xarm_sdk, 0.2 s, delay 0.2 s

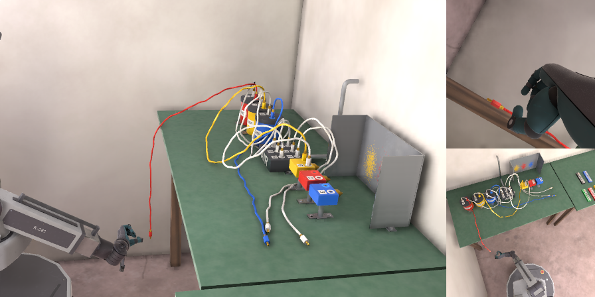R 453 437 312, 57 80 -16, -81 58 -1, 8, tips 17 28 104, 18 67 105, 7 36 87, -9 32 78, -19 33 70. Base. Camera 994 -1402 1518, -9 92 -38, 99 12 5
arm.set_servo_cartesian([452.9, 436.8, 312.1, -175.5, 81.0, -121.0])
arm.set_gripper_position(77)
arm.move_thumb(17.4, 28.2, 104.1)
arm.move_index(17.9, 66.9, 105.2)
arm.move_middle(6.6, 36.3, 86.9)
arm.move_ring(-8.7, 31.8, 78.0)
arm.move_little(-18.7, 32.8, 70.4)
base.move(0.0, 0.0, 0.0)

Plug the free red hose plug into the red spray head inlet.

arm.set_servo_cartesian([453.1, 436.3, 302.7, -175.4, 81.0, -121.0])
arm.set_gripper_position(74)
arm.move_thumb(17.4, 28.3, 104.5)
arm.move_index(17.4, 67.4, 105.1)
arm.move_middle(6.1, 36.3, 86.5)
arm.move_ring(-9.0, 30.7, 77.6)
arm.move_little(-18.2, 32.9, 71.5)
base.move(-0.1, 0.0, 0.0)
